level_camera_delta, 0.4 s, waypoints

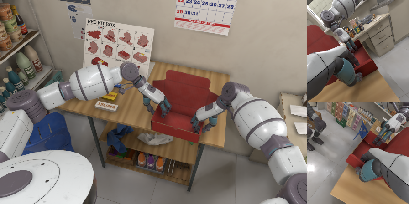R 268 869 654, 19 98 -5, -95 20 22, 5, tips 30 72 142, 30 99 154, 6 97 155. L 30 848 742, 13 99 -4, -94 13 33, 29, tips 24 -43 150, 29 -92 155, 6 -91 154. Base. Camera 1720, 1 72 69, 100 -2 0

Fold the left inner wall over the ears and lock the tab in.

R503517500498501495495t502520485i500487499m500491500 L495509505502500509498t500500499i502502498m499500500
